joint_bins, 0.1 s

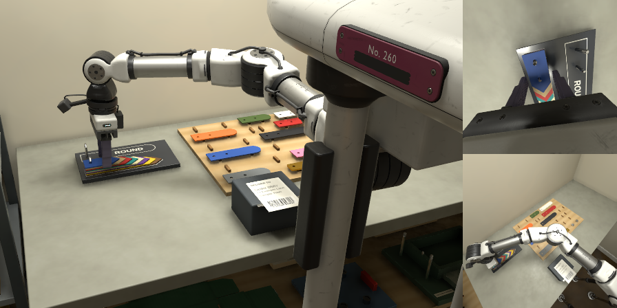R joints 3 96 -95 68 99 -85 -24, 789 337 47, 0 6 -100, 100 -3 0, 50. Torso joints 615. Base. Camera -343 493 620, 82 -35 -45, -39 -92 1

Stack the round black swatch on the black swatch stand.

129 129 129 129 129 126 128 116 128 128 128 128
